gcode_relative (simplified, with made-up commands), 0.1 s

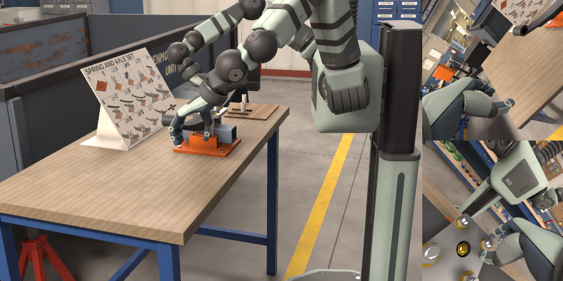R 437 -61 941, -4 1 -100, -94 34 4, 16, tips 12 20 104, 13 59 105, 6 37 62, -8 34 55. L 433 381 998, 0 -1 -100, -97 25 0, 40, tips 37 -22 103, 17 -75 105, 6 -75 107, -11 -74 102. Base. Camera 278 1467 1388, 10 -94 -34, -99 -10 -3

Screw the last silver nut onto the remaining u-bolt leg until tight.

T1 G91 G1 X-0.3 Y0.1 Z0.4 A-0.1 B0.1 C0.6 S14.2
T1 M100 (thumb) -0.1 2.2 0.0
T1 M100 (index) -0.9 -1.9 0.0
T2 G91 G1 X0.0 Y0.0 Z0.0 A0.0 B0.0 C0.0 S39.9
